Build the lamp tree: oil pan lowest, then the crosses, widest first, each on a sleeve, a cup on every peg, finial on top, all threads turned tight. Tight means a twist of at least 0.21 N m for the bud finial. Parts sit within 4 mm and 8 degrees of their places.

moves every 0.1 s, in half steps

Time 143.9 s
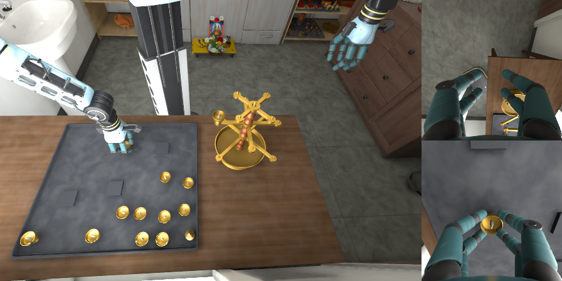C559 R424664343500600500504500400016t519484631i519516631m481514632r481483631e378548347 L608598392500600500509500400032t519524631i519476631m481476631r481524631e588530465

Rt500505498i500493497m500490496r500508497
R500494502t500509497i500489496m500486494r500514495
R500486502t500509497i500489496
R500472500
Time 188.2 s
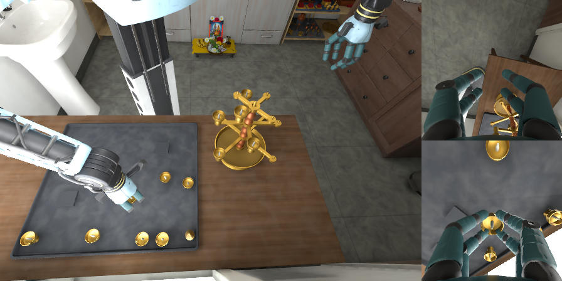C559 R445652294500600500574500433011t519487630i519514630m481515631r481487631e390545307 L606598393500600500525500403032t519524631i519476631m481476631r481524631e574529461

R597468629e555514478
R598468635e569522478
R598470639e583526478
R596470643t499505498i500490496m500489496r500511496e595532481
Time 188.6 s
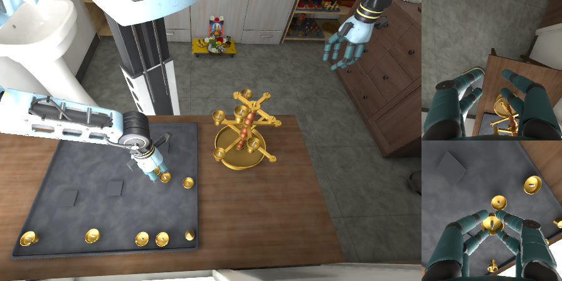C559 R461647315500600499574500433010t519488630i519514630m481515631r481488631e400548304 L606598393500600500525500403032t519524631i519476631m481476631r481524631e574529461

R591470644t499504499i500492497m500492497r500508497e606536487
R587468648e615540496
R585464649t500505498i500491496m500490496r500510496e622540505
R583460649t500506498i500490496r500511496e629540516
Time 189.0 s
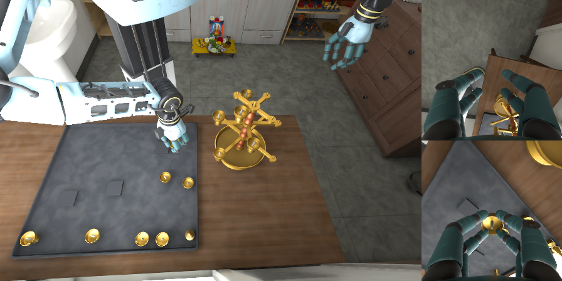C559 R476642338499600499574500433011t519487630i519514630m481515631r481487631e417554302 L606598393500600500525500403032t519524631i519476631m481476631r481524631e574529462

R583452645t500507498i500489496m500488496r500512495e634538526
R586442637i500488495m500488495r500513494e637528535
R594430620t499507497
R601422597
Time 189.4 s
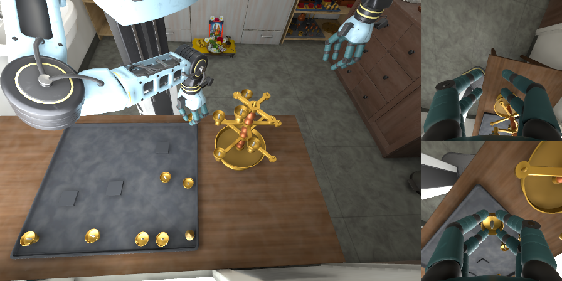C559 R490633360500600499574500433010t519487630i519514630m481514631r481488631e439559307 L606598393500600500525500403032t519524631i519476631m481476631r481524631e574529462

R601428565
R595442534
R578466505
R560486489
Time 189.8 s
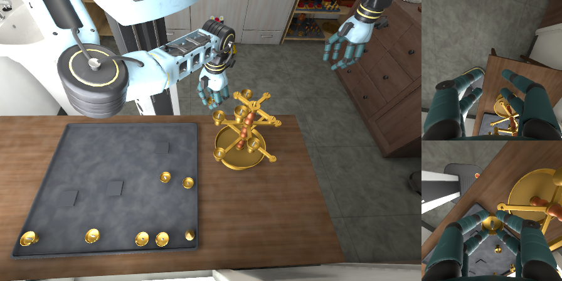C559 R506624368499600500574500433010t519487630i519514630m481515631r481488630e454558313 L606598393500600500525500403032t519524631i519476631m481476631r481524631e574529462

R536498486
hold
hold
hold
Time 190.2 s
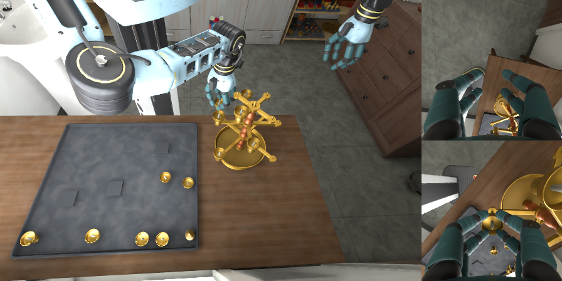C559 R511624366500600500574500433010t519487630i519514630m481515631r481488630e456558315 L606598393500600500525500403032t519524631i519476631m481476631r481524631e574529462

hold
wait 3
R494500497
hold
hold
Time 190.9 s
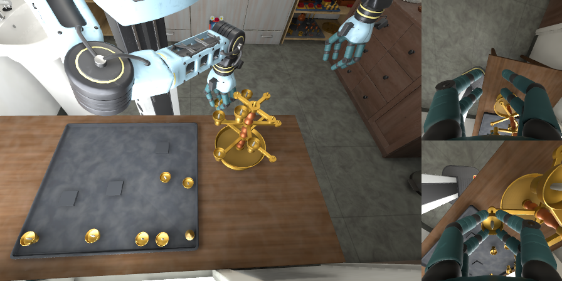C559 R511624366500600500574500433010t519487630i519514630m481515631r481488630e455558314 L606598393500600500525500403032t519524631i519476631m481476631r481524631e574529462

hold
hold
R498514502
R498526502
R498534502
